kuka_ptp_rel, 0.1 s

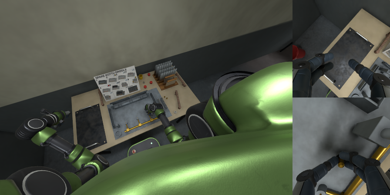R joints 1 -15 91 30 -46 131, 400 -188 43, -1 0 -100, -84 -54 1, 6, tips 0 -14 144, 12 5 142, -12 13 146. L joints 33 1 126 36 -99 97, 481 414 356, 32 30 -90, 57 -82 -7, 30, tips 0 24 146, 12 -23 147, -12 -23 147. Torso joints 816. Base. Camera 92 -25 1003, 44 -19 -88, -39 -92 0

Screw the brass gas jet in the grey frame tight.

R: PTP_REL {A1 1.17, A2 2.03, A3 -1.86, A4 2.19, A5 -8.14, A6 -10.62}
R: GRIP(5.1)
L: GRIP(30.0)
